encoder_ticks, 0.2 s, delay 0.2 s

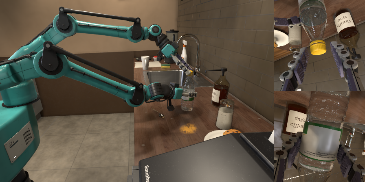R joints -17 77 121 48 25 -52, 921 188 98, 76 58 -29, -60 80 0, 62. L joints 7 56 99 28 53 -42, 909 191 223, 63 -30 -71, 43 90 0, 45. Torso joints 229. Camera 644 -646 447, 0 93 -36, 100 -2 -4
1849,2926,3426,2600,2337,1460,62,2128,2689,3177,2364,2657,1574,45,229

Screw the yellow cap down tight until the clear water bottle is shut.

1849,2927,3425,2599,2338,1462,52,1995,2663,3199,1796,2618,2414,45,229
